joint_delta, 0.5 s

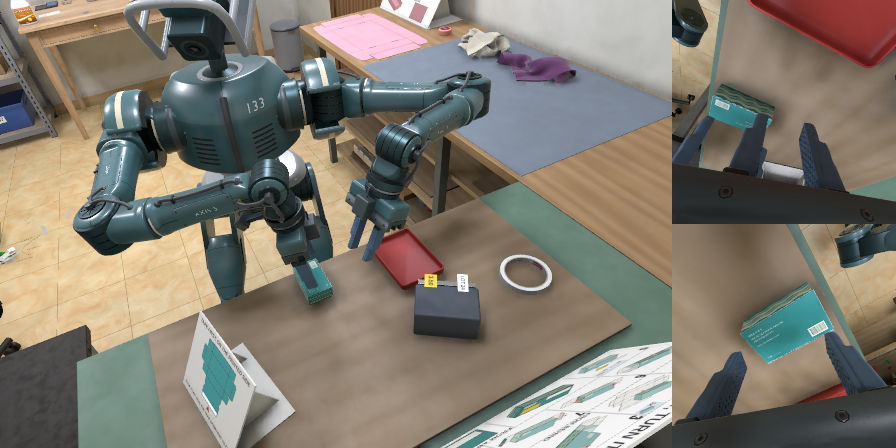R joints 88 2 -78 86 88 -91 0, 415 105 76, 0 18 -98, -99 11 2, 76. L joints 96 66 -85 116 105 -75 -12, 426 206 103, 15 -39 -91, 89 45 -5, 32. Torso joints 255. Base. Camera 1005 97 693, -74 9 -66, 20 98 -9

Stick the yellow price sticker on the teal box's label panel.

R517463492491472447999500 L552432460334445331694500 B500500500
